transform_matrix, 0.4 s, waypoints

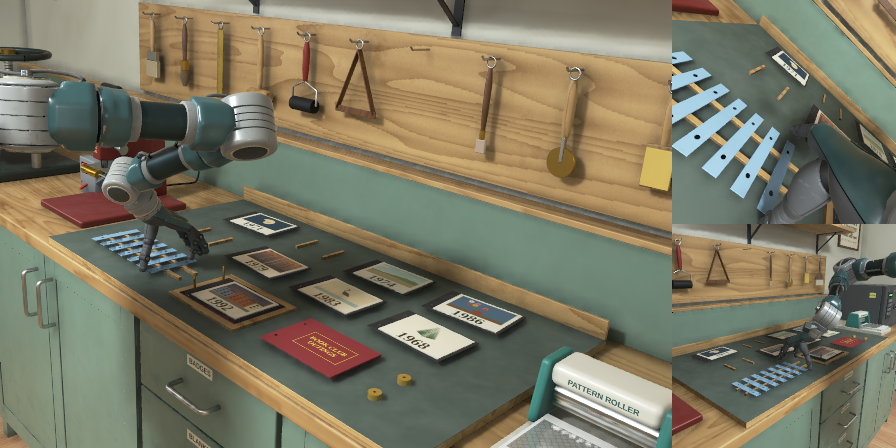R 447 -307 43, 1 -2 -100, 71 -70 2, 96, tips 15 -13 122, 23 124 115, 4 127 121, -15 127 113, -28 76 109. Base. Camera -1007 -529 612, 95 -9 -31, -7 -100 6
matrix: 0.703 0.711 0.010 0.447 0.711 -0.703 -0.016 -0.307 -0.005 0.018 -1.000 0.043; gripper: 0.096; thumb: 0.015 -0.013 0.122; index: 0.023 0.124 0.115; middle: 0.004 0.127 0.121; ring: -0.015 0.127 0.113; little: -0.028 0.076 0.109
base: 0.000 0.000 0.000

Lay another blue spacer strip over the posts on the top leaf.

matrix: 0.703 0.711 0.011 0.447 0.711 -0.703 -0.016 -0.307 -0.004 0.019 -1.000 0.031; index: 0.023 0.126 0.113; ring: -0.015 0.127 0.112
